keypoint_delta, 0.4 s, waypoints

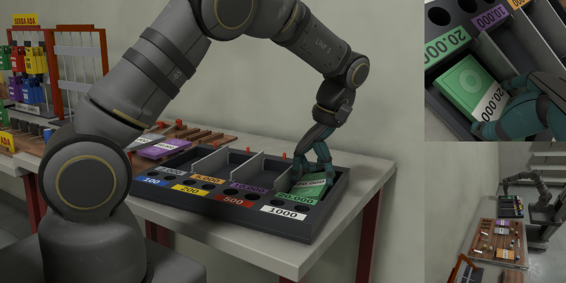R 209 291 697, 35 92 -17, -81 38 44, 27, tips 19 24 106, 18 97 101, 5 30 60. Base. Camera 324, 0 29 96, 100 1 0

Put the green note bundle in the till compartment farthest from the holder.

R500500501503499497495502501t507499499i501505497m500500500 B500500500
